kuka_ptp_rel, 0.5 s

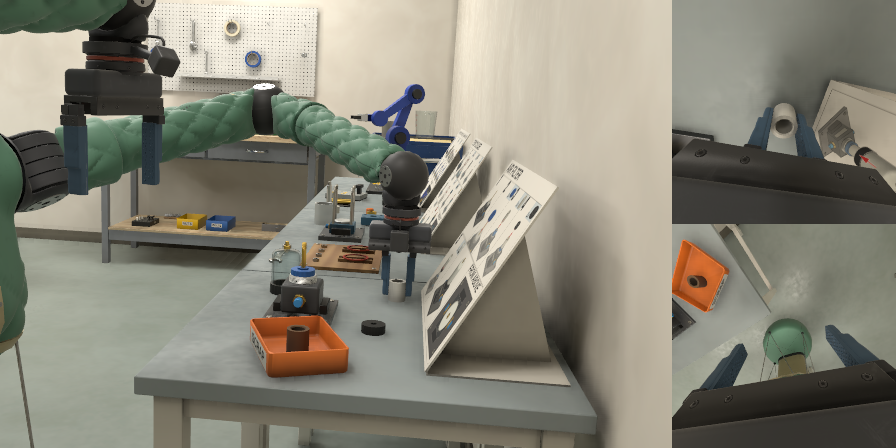R joints 120 49 -89 126 -61 97 -95, 541 -144 1061, 0 0 -100, -10 -100 0, 110. L joints 120 60 -125 105 101 -78 141, 747 414 823, 0 0 -100, 98 20 0, 31. Torso joints 453. Camera 1039 -846 1166, -31 93 -17, 95 32 5

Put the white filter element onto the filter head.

L: PTP_REL {A1 0.54, A2 0.05, A3 0.59, A4 -0.14, A5 0.52, A6 -1.00, A7 -0.14}
L: GRIP(0.0)
